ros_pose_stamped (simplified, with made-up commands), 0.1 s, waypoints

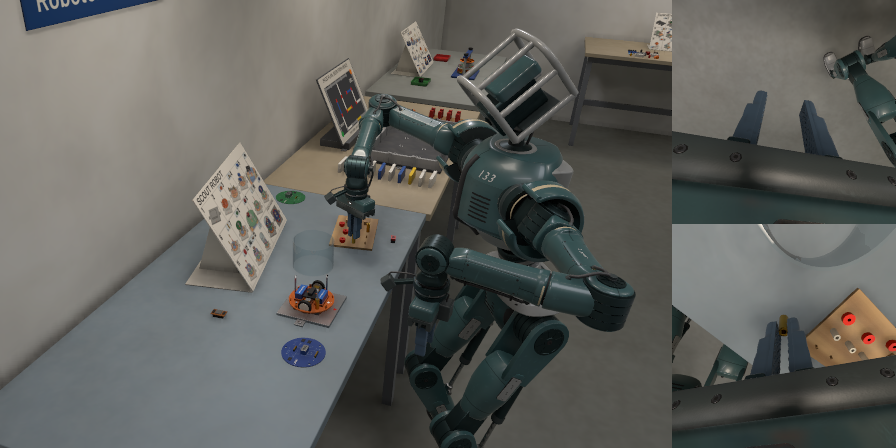R 370 -214 946, -1 0 -100, 54 -84 0, 10. L 358 379 1022, -1 0 -100, -60 -80 1, 37. Base. Camera 744 1304 1819, -18 -86 -48, -98 19 4
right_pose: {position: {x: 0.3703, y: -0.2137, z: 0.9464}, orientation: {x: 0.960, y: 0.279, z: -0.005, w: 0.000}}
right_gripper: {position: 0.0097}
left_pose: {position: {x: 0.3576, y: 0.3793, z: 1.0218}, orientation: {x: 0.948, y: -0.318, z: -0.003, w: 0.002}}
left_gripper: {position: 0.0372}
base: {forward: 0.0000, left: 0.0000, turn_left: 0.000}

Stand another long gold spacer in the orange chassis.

right_pose: {position: {x: 0.4094, y: -0.1473, z: 0.9621}, orientation: {x: 0.949, y: 0.314, z: 0.000, w: 0.000}}
right_gripper: {position: 0.0000}
left_pose: {position: {x: 0.3571, y: 0.3793, z: 1.0220}, orientation: {x: 0.948, y: -0.318, z: -0.003, w: 0.003}}
base: {forward: 0.0001, left: -0.0003, turn_left: 0.000}
